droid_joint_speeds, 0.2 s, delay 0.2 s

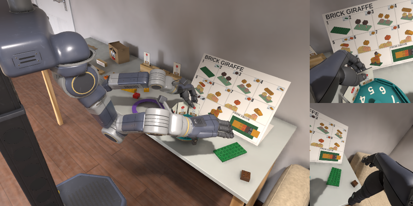R joints -1 24 72 121 28 -87 -37, 399 -470 198, 49 -4 -87, 77 -45 45, 96, tips 15 -12 123, 21 106 124, 4 106 125, -13 107 122, -28 104 102. L joints -47 48 -5 53 -33 -62 81, 570 -235 118, 27 -39 -88, -95 -28 -16, 0, tips 15 -41 124, 23 -55 125, 5 -53 125, -10 -43 56, -22 -42 51. Torso joints 552. Camera -80 -779 710, 50 64 -58, 79 -61 1

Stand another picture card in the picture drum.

[0.00, 0.00, 0.00, 0.00, 0.00, 0.00, 0.00, 0.00, 0.000, 0.000, 0.000, 0.000, 0.000, 0.000, 0.000, 0.000, 0.000, 0.000, 0.000, 0.000, 0.000, 0.000, 0.000, -0.15, 0.10, -0.03, -0.19, -0.33, -0.40, 0.56, 1.00, 0.000, 0.000, 0.000, 0.000, 0.000, 0.000, 0.000, 0.000, 0.000, 0.000, 0.000, 0.000, 0.000, 0.000, 0.000, 0.000]
